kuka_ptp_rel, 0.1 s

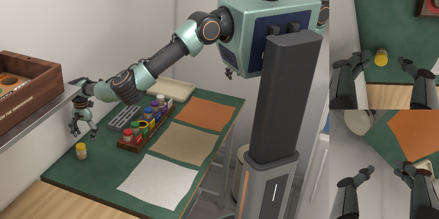R joints 0 -4 109 -2 -90 -97, 486 -208 165, 33 4 -94, -11 99 0, 44, tips 0 -31 146, 12 30 146, -12 30 147. L joints -9 58 70 63 -71 23, 346 624 105, 0 0 -100, -75 -66 0, 59, tips 0 39 145, 12 -38 146, -12 -38 147. Torso joints 901. Base. Camera -1022 882 1106, 77 -35 -54, -41 -91 2

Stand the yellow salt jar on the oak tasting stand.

R: GRIP(44.1)
L: PTP_REL {A1 0.13, A2 0.26, A3 -1.28, A4 0.63, A5 0.35, A6 -1.25}
L: GRIP(59.8)
